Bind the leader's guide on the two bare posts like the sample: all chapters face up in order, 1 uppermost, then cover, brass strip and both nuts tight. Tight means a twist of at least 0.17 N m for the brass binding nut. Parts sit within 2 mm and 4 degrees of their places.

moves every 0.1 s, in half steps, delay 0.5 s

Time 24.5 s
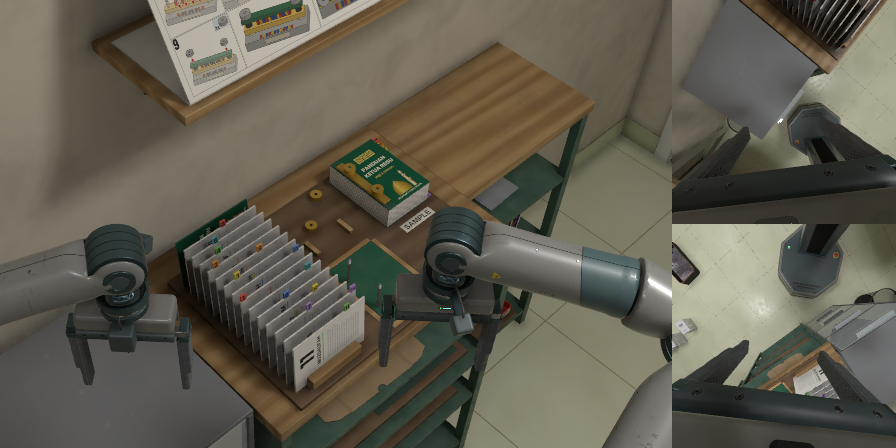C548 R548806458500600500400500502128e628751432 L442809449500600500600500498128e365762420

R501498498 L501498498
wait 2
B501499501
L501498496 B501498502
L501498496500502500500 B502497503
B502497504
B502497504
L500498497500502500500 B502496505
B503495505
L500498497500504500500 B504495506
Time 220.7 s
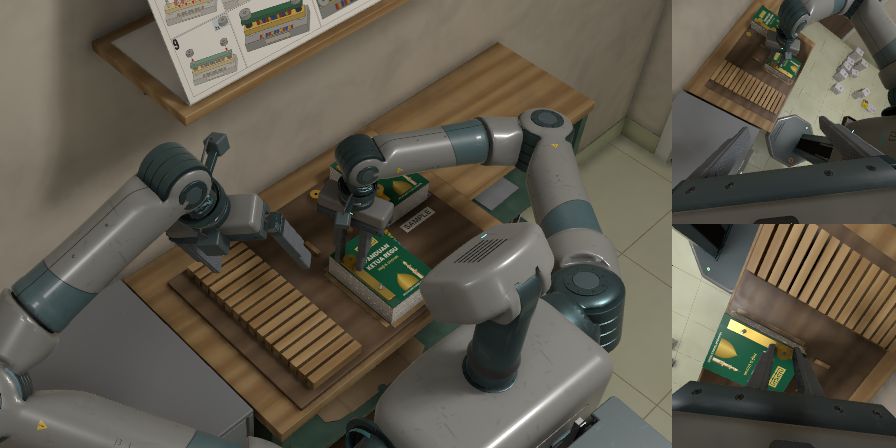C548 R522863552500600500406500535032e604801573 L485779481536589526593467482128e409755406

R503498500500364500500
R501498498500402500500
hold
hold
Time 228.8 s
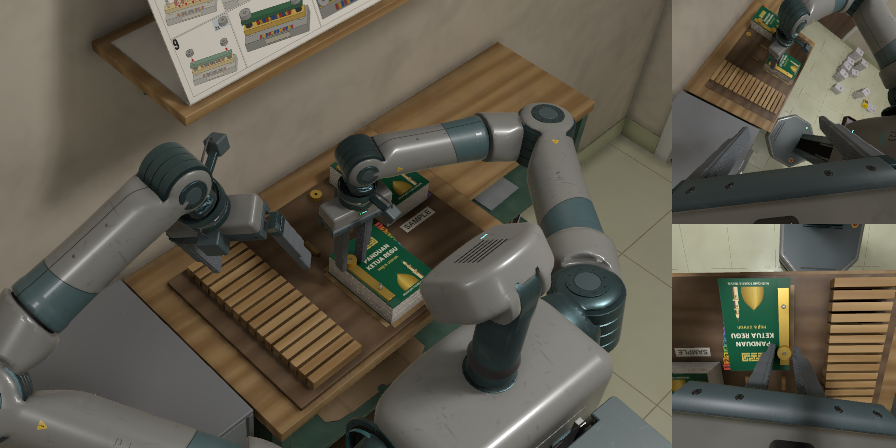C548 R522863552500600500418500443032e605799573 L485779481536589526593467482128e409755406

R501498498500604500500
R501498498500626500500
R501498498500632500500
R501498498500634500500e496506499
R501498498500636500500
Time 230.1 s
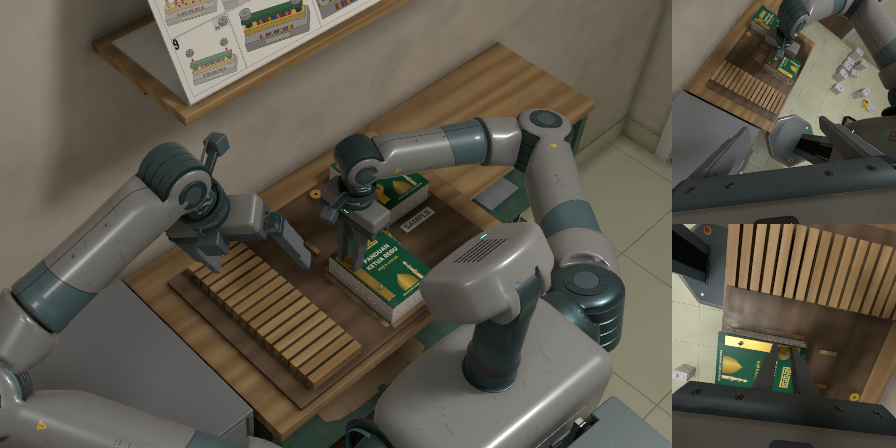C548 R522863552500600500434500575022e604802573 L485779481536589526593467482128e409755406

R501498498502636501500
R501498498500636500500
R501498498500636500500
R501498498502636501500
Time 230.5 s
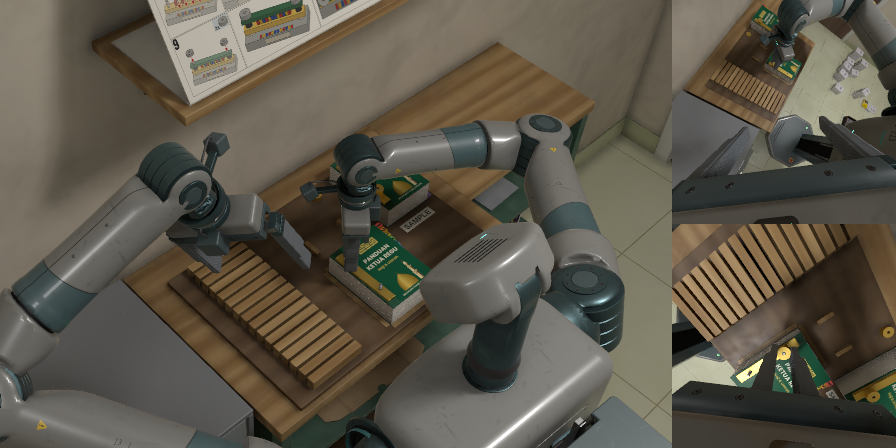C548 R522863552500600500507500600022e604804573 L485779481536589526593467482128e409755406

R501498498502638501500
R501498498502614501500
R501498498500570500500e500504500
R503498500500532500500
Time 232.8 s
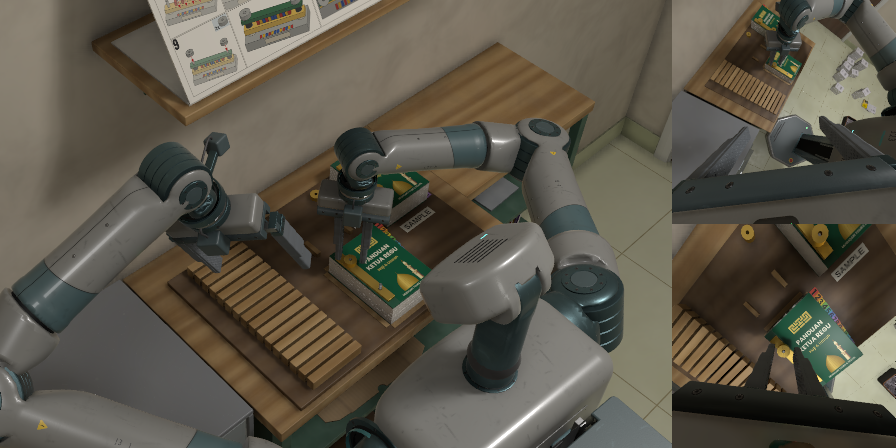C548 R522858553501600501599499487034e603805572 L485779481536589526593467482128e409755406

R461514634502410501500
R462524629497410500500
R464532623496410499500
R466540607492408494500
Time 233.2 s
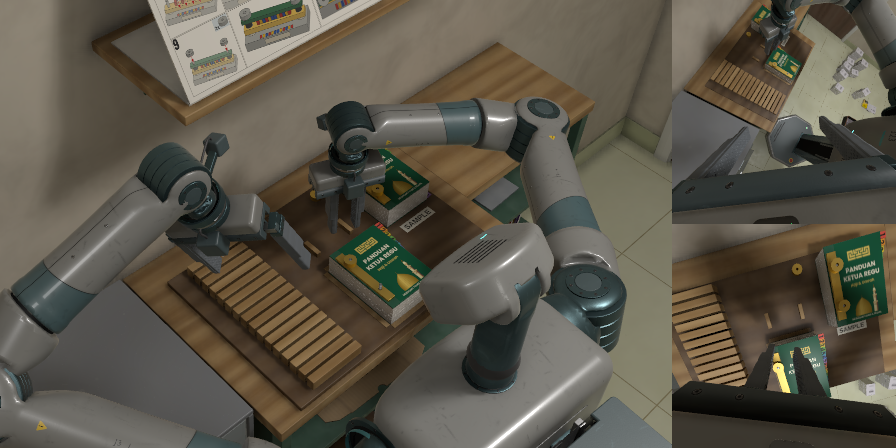C548 R518851568501600508591496541034e601795574 L485779480536589526593467482128e409755406

R470546590492408491500
R477556560494428491500
R486568532498456496500
R496566509501482498500
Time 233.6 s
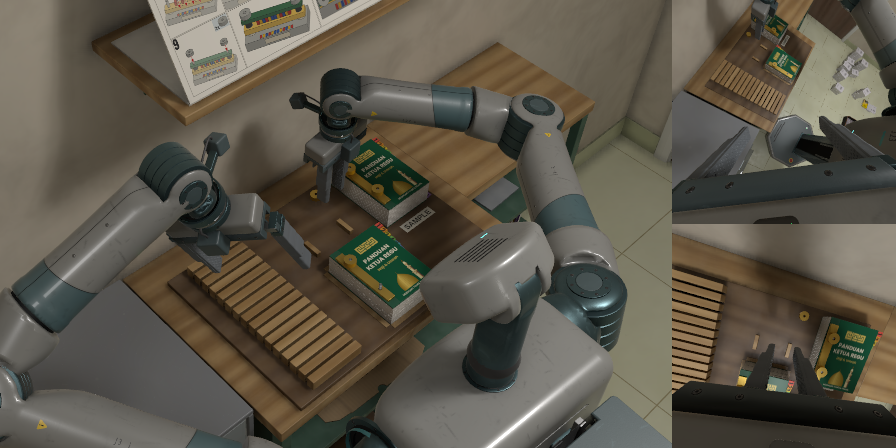C548 R511853590497600507557496582034e597794574 L485779481536589526593467482128e409755406

R502552501
R502532497
hold
R500506497
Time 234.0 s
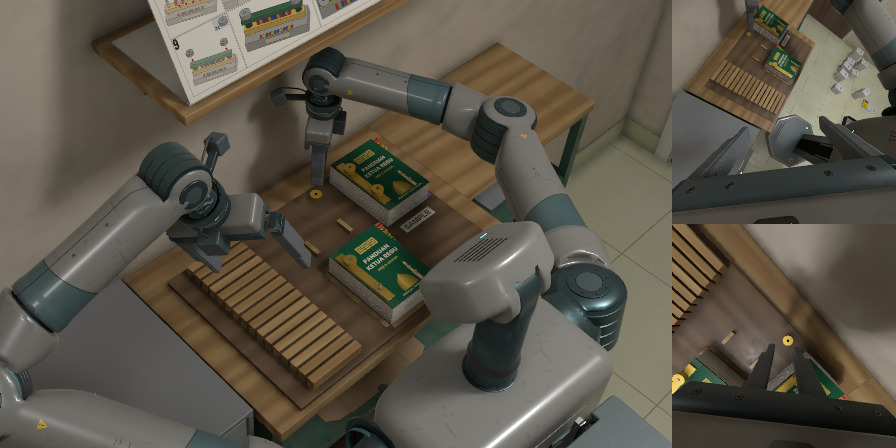C548 R506860607499600500510500600034e585795572 L485779481536589526593467482128e409755406

hold
hold
hold
hold
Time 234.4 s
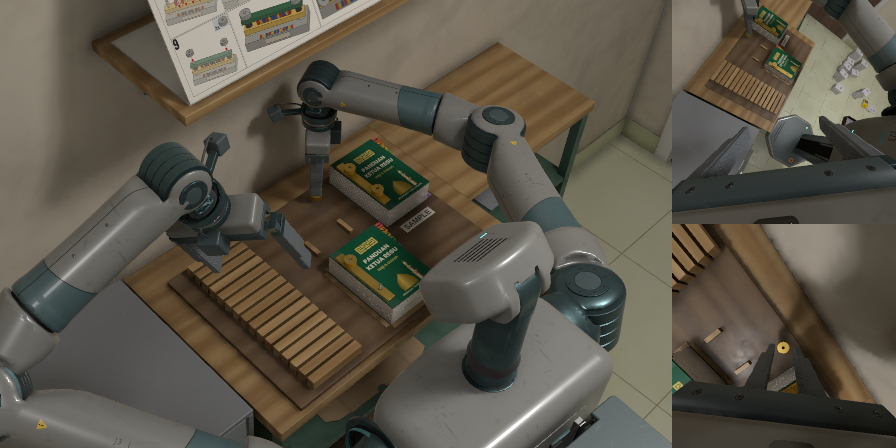C548 R505870608500600500502500600034e583800572 L485779481536589526593467482128e409755406

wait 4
R505510496
R505520496498500499500
R505532496
R502536497
R502528497
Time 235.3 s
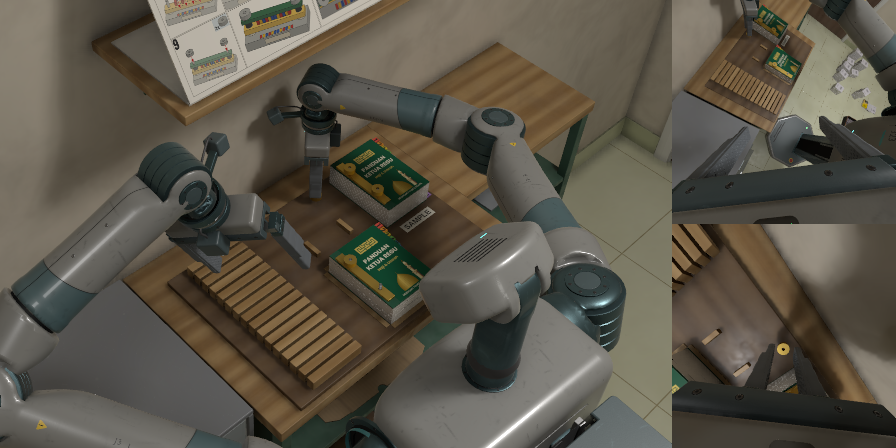C548 R505871608500600500502500600034e583800571 L485779481536589526593467482128e409755406

R502514497500500500466
hold
R501498498
hold
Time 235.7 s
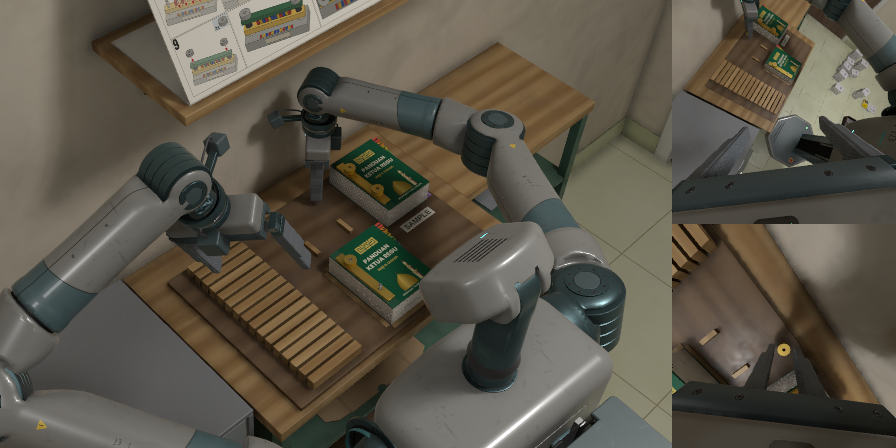C548 R506874608500600500502500600034e582802571 L485779481536589526593467482128e409755406

hold
hold
R501496498
R501482498
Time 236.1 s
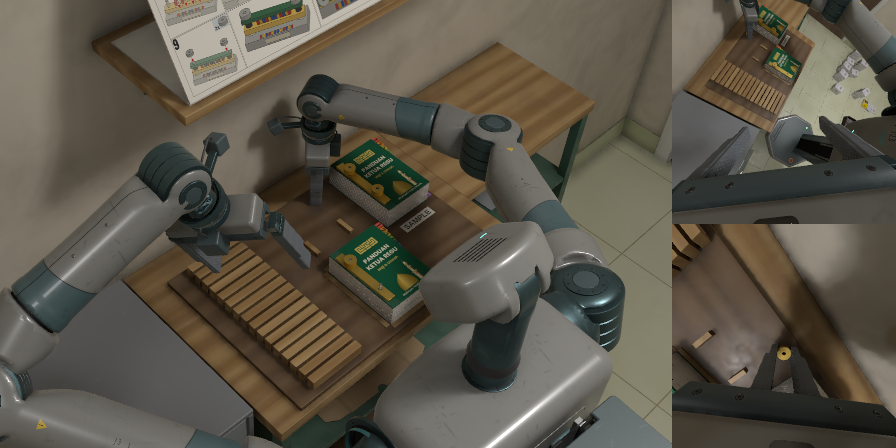C548 R506878608500600499502501600024e582803571 L485779481536589526593467482128e409755406

R502466497502494501500
R506452489502464501500
R511446478500428500500
R516444462500400500500
R524446445498388499500
R533450427498386499500
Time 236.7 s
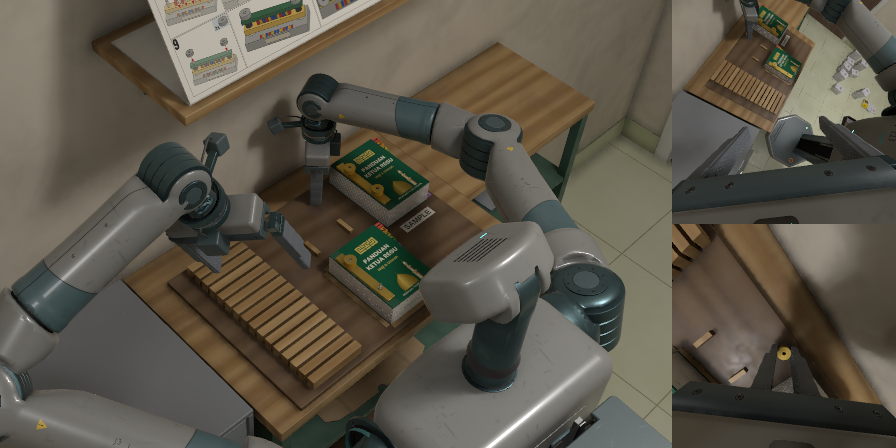C548 R506876608500600499502501600024e582803571 L485779481536589526593467482128e409755406

R538452413498386499500
R542456401498386499500
R547458392498386499500
R550462385497386498500
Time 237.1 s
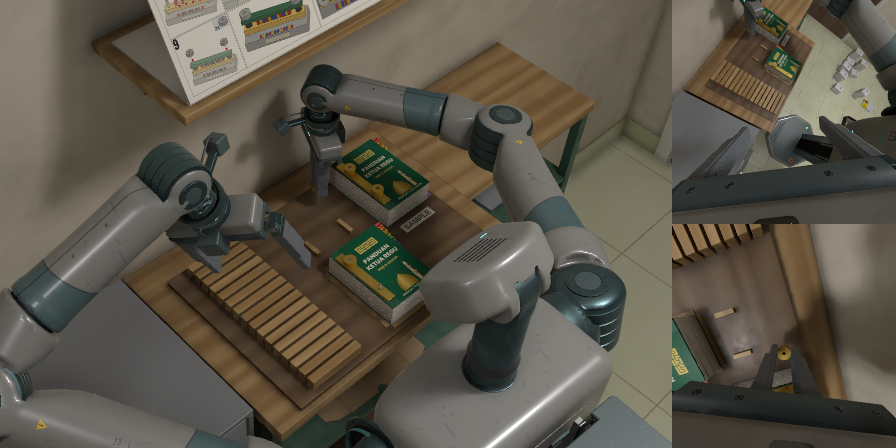C548 R507868604500600501462499592024e586799572 L485779481537589526593467482128e409755406

R552466379497386498500
R553472377497386498500
R553476374497386498500e540486500
R552480379498386499500
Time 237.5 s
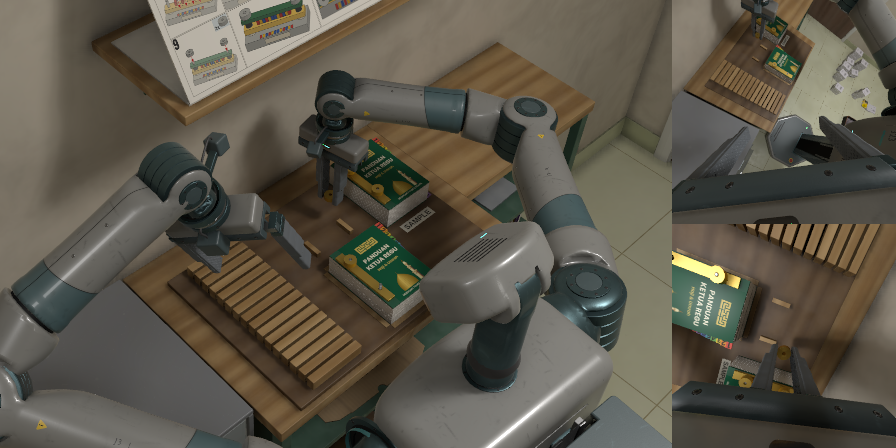C548 R514860590500600501413499549024e596795574 L485779481537589526593467482128e409755406

R549484382498386499500
R545488391497386498500
R542494399497386498500
R538498413497386498500
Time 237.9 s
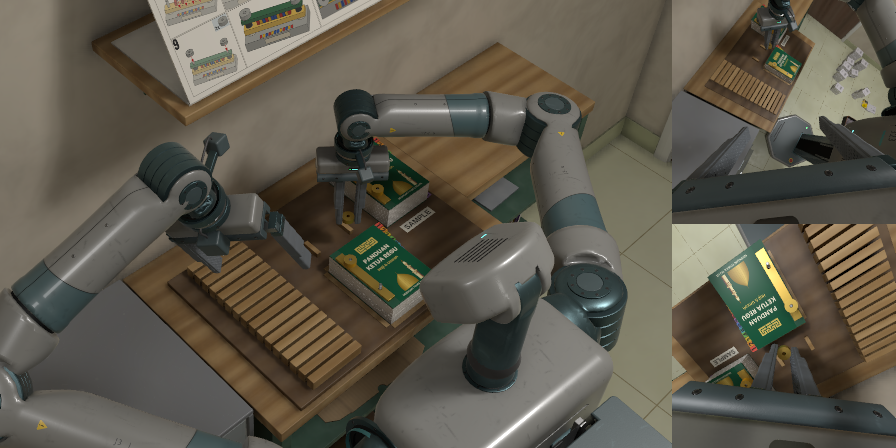C548 R522855570500600501401500484024e606793574 L485779481537589526593467482128e409755406

R531502426498386499500e503504500
R524508445498386499500e504504501
R516512462500392500500e498506499
R509518479500424500500e500506500
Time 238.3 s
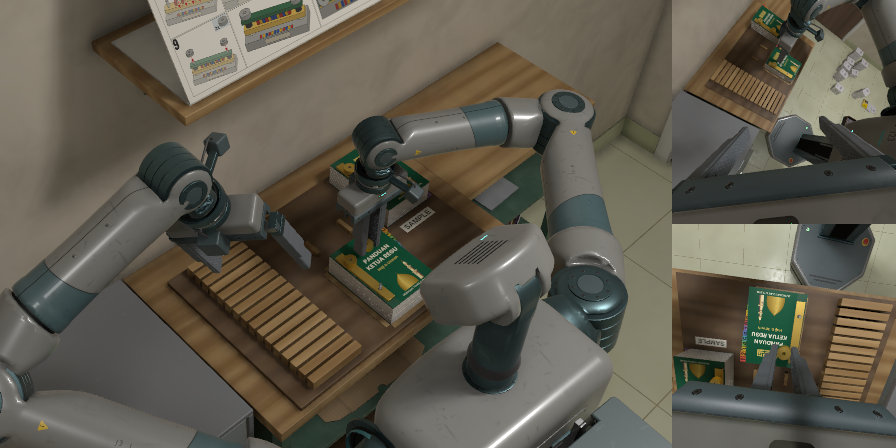C548 R529853554500600501426501432024e611791574 L485779481536589526593467482128e409755406

R503520490500460500500e500512500
R501518496e500512500
Re500510500
R501504498
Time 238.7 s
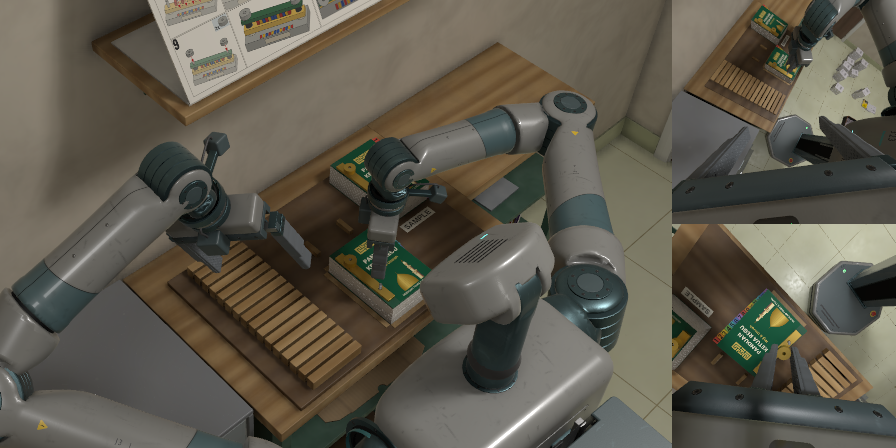C548 R535853540500600500492500400024e612792574 L485779481537589526593467482128e409755406

R501500498500500500500
hold
hold
hold
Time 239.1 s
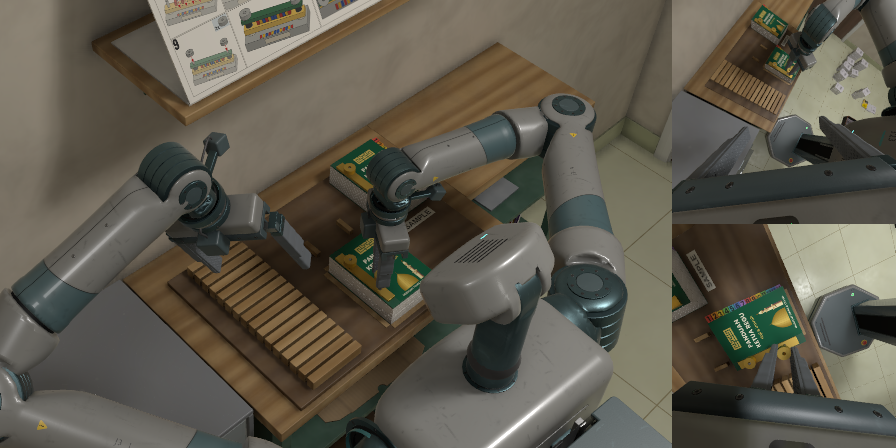C548 R536857538500600500518500402024e612793574 L485779481536589526593467482128e409755406

R502504497
R502512497
R504522495
R502526497
R501524498
R501520498500506500500
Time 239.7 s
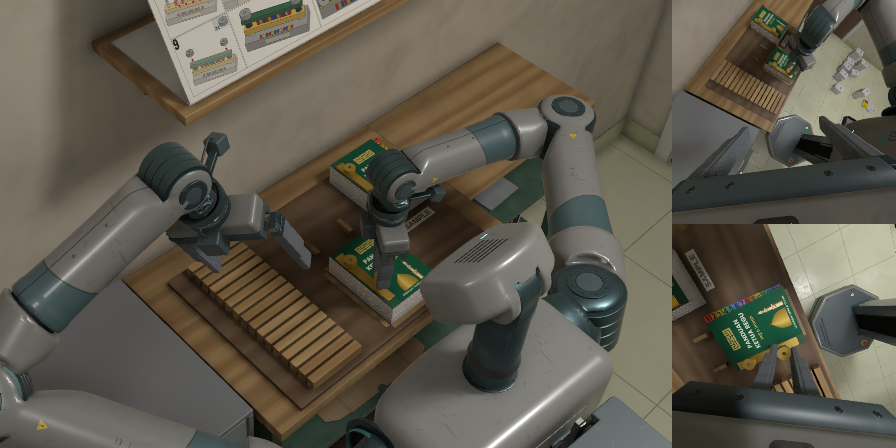C548 R536857538500600500518500402024e612794574 L485779481536589526593467482128e409755406

R501512498500544500500
R501506498502588501500
R501506498500622500500e500508500
R501506498499636502500
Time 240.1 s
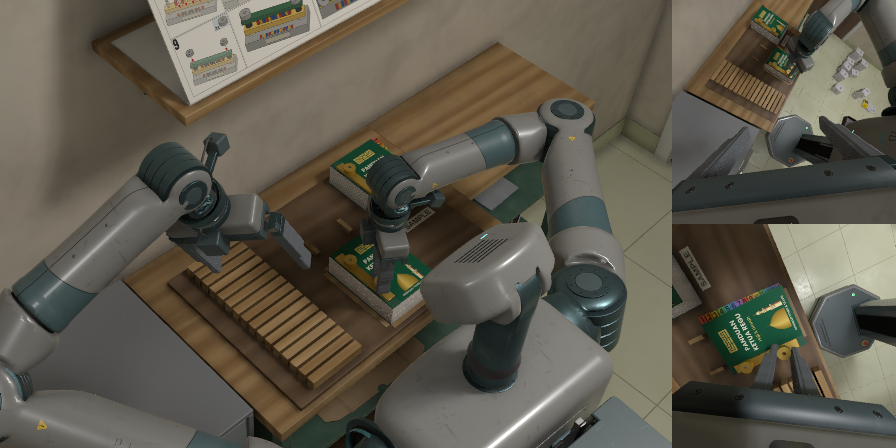C548 R536861538500600500518500402024e613796573 L485779481536589526593467482128e409755406

R501506498499640502500
R501506498500640500500
R501506498500640500500
R501506498500640500500
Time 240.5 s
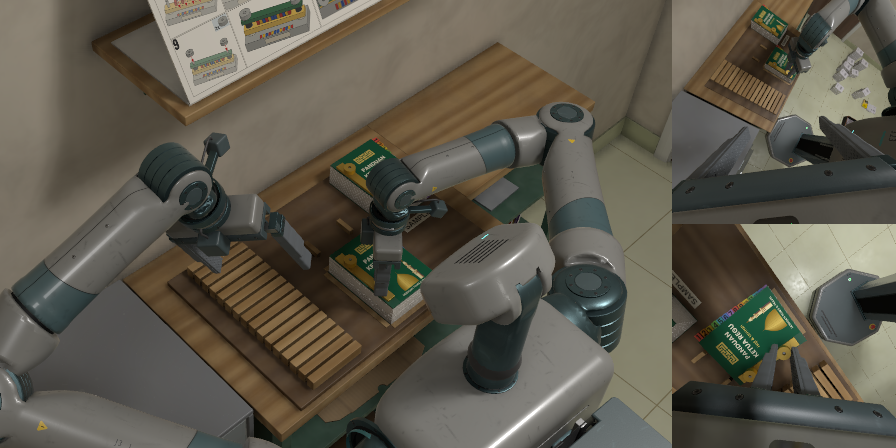C548 R536862538500600500489500401024e613797573 L485779480536589526593467482128e409755406

R501506498500642500500e503510500
R501504498500642500500
R501504498499642502500
R501504498500640500500
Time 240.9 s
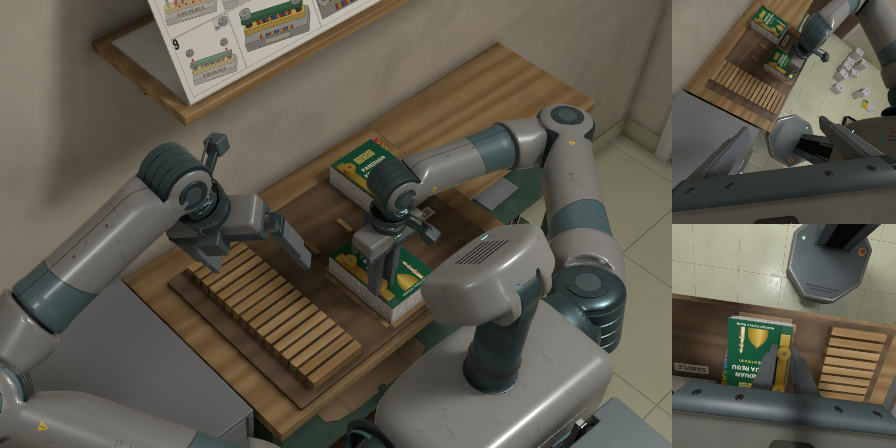C548 R536862538500600500421500439024e613799573 L485779480536589526593467482128e409755406

R500504497502640501500
R500504497502640501500
R500504497502640501500e498514499
R500504497499642502500
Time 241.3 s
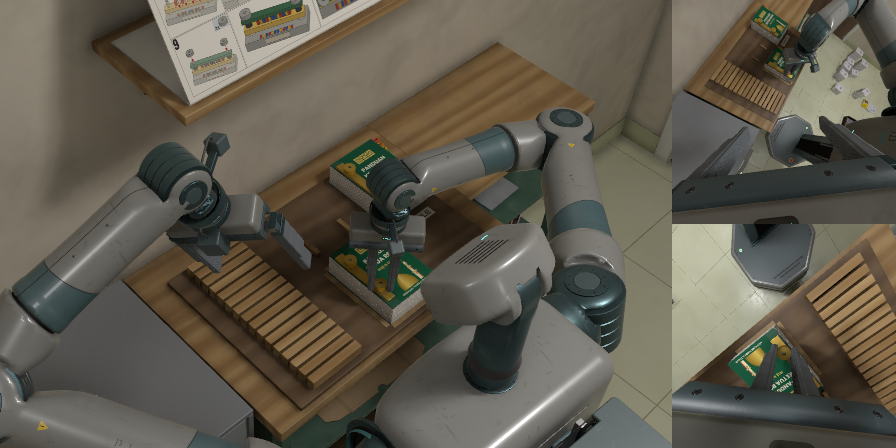C548 R536862538500600500401500516024e613800573 L485779481536589526593467482128e409755406

R500504497499642502500
R500504497499642502500e500512497
R501504498500640500500
R501504498500640500500
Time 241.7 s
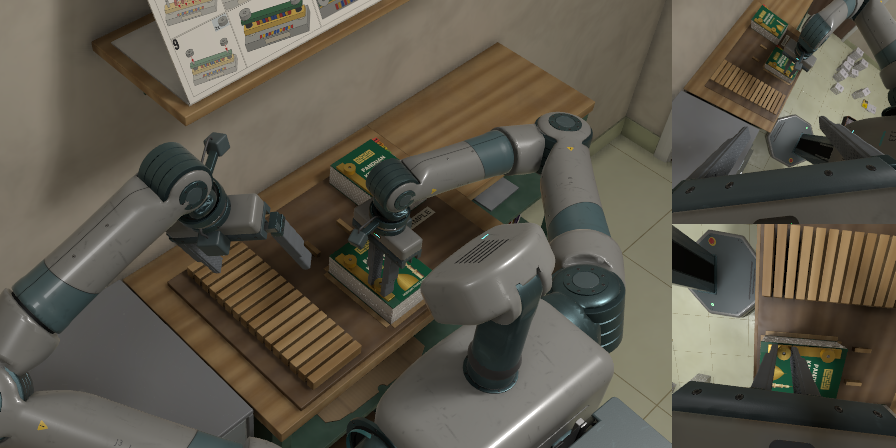C548 R536863538500600500443500582024e613803572 L485779481536589526593467482128e409755406

R501504498500640500500
R501504498502640501500e501512498
R501504498502642501500
R501504498500642500500
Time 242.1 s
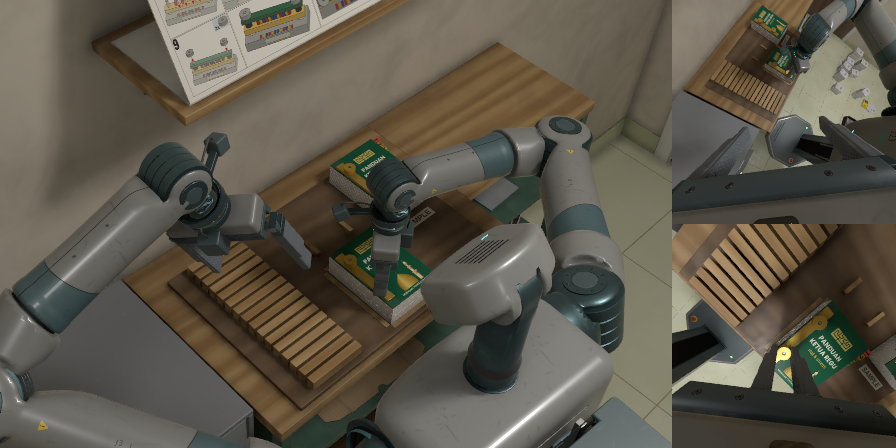C548 R536863538500600500521500598024e613804572 L485779481536589526593467482128e409755406

R501504498500642500500
R501504498499640502500
R501504498500640500500e501512498
R501504498500634500500
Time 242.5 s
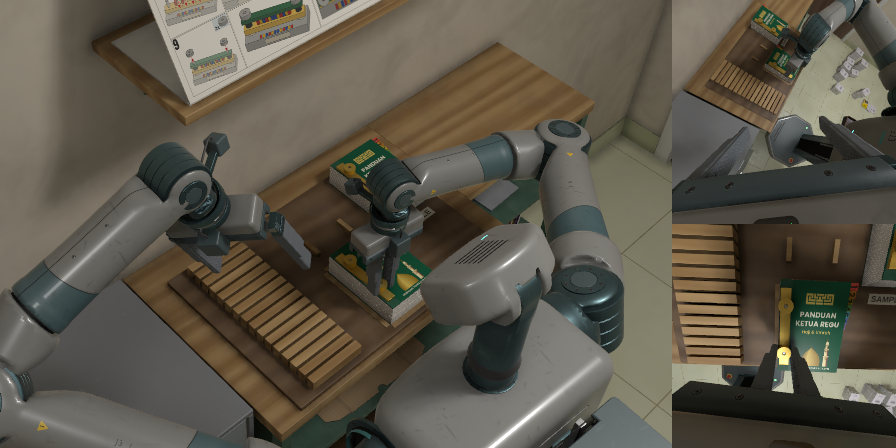C548 R536863538500600500585500553024e613806572 L485779481536589526593467482128e409755406

R501504498500596500500
R501504498500552500500
hold
hold
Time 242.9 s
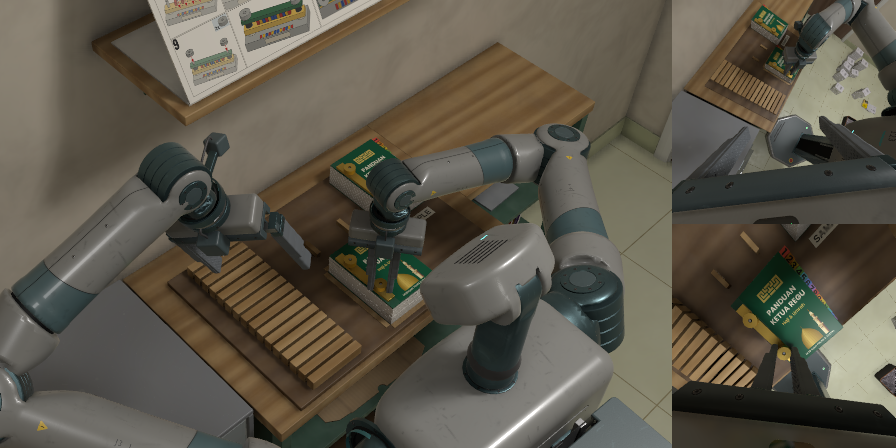C548 R536863538500600500597500474024e613808571 L485779481536589526593467482128e409755406

hold
hold
R501504498500500500510
R501504498500500500508
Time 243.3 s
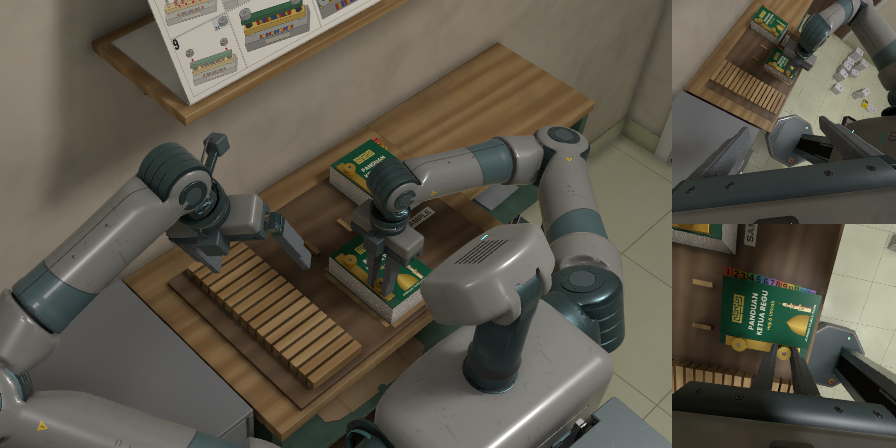C548 R536863538500600500572500430024e613809571 L485779480536589526593467482128e409755406

hold
hold
R501496498500476500500
R501496498500432500500
R501498498500390500500
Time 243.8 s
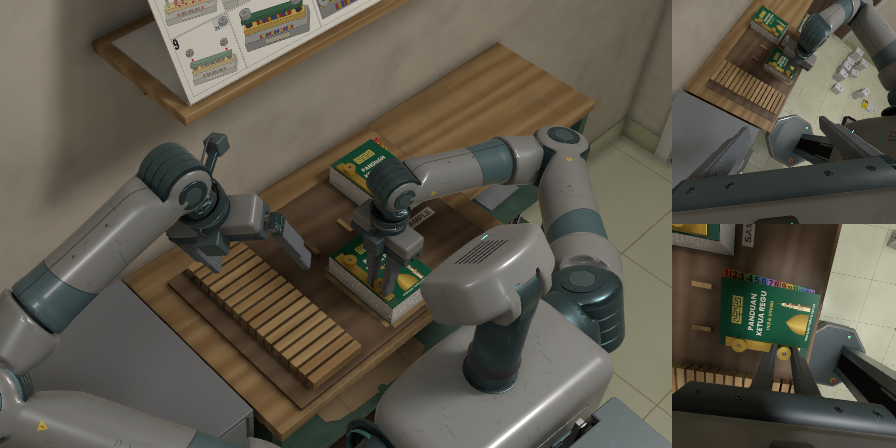C548 R536863538500600500571500429033e613809571 L485779481536589526593467482128e409755406

R501498498500366500500
R501498498500358500500e502486504
R501498498500356500500
R500498497500356500500
